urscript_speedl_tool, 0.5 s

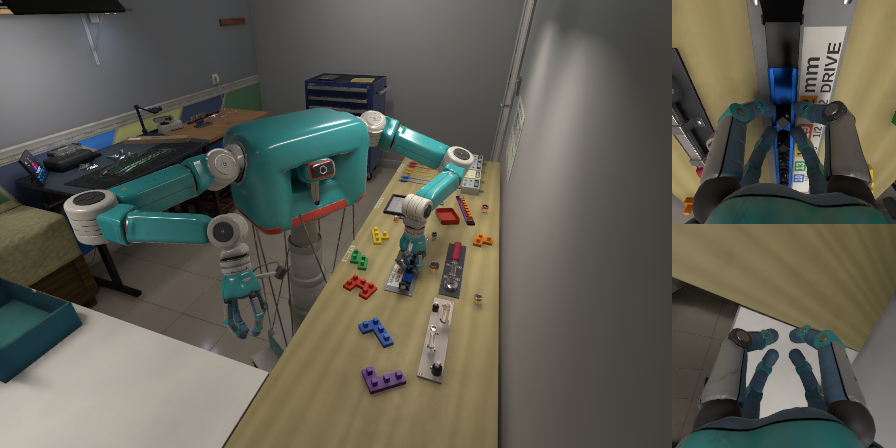R -190 578 530, 17 88 -43, -63 -24 -74, 22, tips 0 -18 123, 17 0 123, 0 17 123, -18 0 123. L 227 717 916, 0 100 0, -92 0 -40, 31, tips 0 24 123, 21 0 123, 0 -20 123, -20 0 123. Base. Camera 745, -1 52 85, 100 2 0

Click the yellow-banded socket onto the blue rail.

speedl(in_tool([0.000, 0.000, 0.000, 0.00, 0.00, 0.00]), a=5) # right
rq_move(210) # right
set_thumb([0.000, 0.000, 0.000]) # right
set_index([0.000, 0.000, 0.000]) # right
set_middle([0.000, 0.000, 0.000]) # right
set_ring([0.000, 0.000, 0.000]) # right
speedl(in_tool([0.070, -0.040, -0.114, 0.00, 0.30, 0.18]), a=5) # left
rq_move(155) # left
set_thumb([0.000, 0.000, 0.000]) # left
set_index([0.005, 0.000, 0.000]) # left
set_middle([0.000, -0.006, 0.000]) # left
set_ring([-0.005, 0.000, 0.000]) # left
set_base([0.000, 0.000, 0.000])
